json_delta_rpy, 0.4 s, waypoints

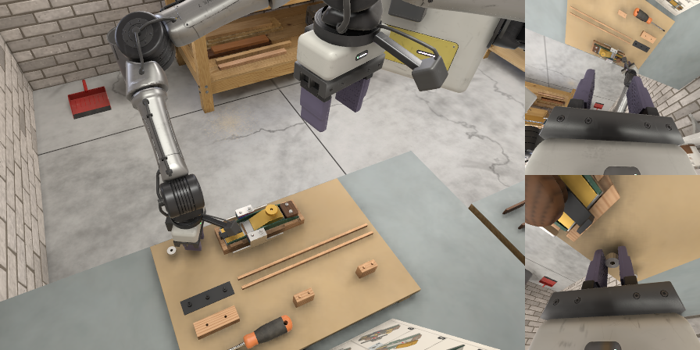R 505 -250 45, 0 0 -100, 89 45 0, 20. L 439 -1 502, 0 0 -100, 93 -36 0, 52. Base. Camera 807 115 808, -56 -33 -76, -52 86 0

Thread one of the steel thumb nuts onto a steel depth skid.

{"right": {"position": {"x": -19.2, "y": 10.5, "z": 46.2}, "rotation": {"roll": 0.0, "pitch": -0.1, "yaw": 33.3}, "grip": 0.16}, "left": {"position": {"x": 0.1, "y": -0.1, "z": 0.1}}, "base": {"forward": 0.0, "left": 0.1, "turn_left": 0.0}}
